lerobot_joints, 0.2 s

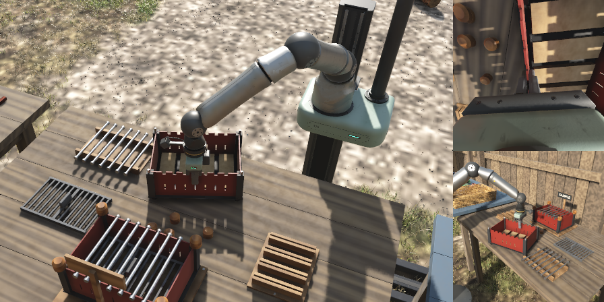R joints 11 52 -31 81 30 56 19, 570 -309 93, 0 0 -100, -93 -37 0, 3. Torso joints 582. Base. Camera 1513 135 1189, -69 -25 -68, -37 93 3
{"j1.pos": 11.2, "j2.pos": 51.8, "j3.pos": -31.1, "j4.pos": 80.6, "j5.pos": 29.7, "j6.pos": 55.7, "j7.pos": 18.7, "grip.pos": 3, "t1.pos": 582.3, "forward.pos": 0.0, "left.pos": 0.0, "turn_left.pos": 0.0}

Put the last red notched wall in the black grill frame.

{"j1.pos": 11.2, "j2.pos": 51.7, "j3.pos": -31.2, "j4.pos": 80.6, "j5.pos": 29.6, "j6.pos": 55.8, "j7.pos": 18.8, "grip.pos": 0, "t1.pos": 582.5, "forward.pos": 0.0, "left.pos": 0.0, "turn_left.pos": 0.0}
